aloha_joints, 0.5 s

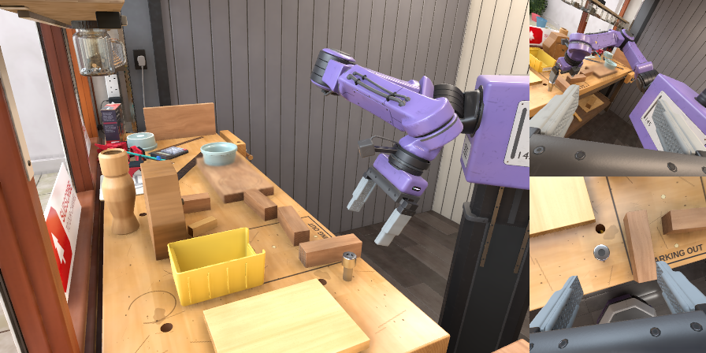R joints 145 66 37 125 49 112 62, 430 -361 1016, 10 -39 -91, -76 -62 19, 94. L joints 141 57 45 109 46 -83 124, 399 93 1256, -34 -94 -7, -91 31 27, 94. Torso joints 757. Camera 1060 -315 1346, -86 -36 -37, -38 92 -1
[2.468, 1.000, 0.786, 1.895, 0.808, -1.456, 2.172, 1.00, 2.523, 1.153, 0.640, 2.184, 0.858, 1.954, 1.074, 1.00, 0.757]

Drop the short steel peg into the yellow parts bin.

[2.468, 0.999, 0.787, 1.896, 0.808, -1.455, 2.172, 1.00, 2.521, 1.229, 0.610, 2.229, 0.773, 1.867, 1.087, 0.64, 0.757]
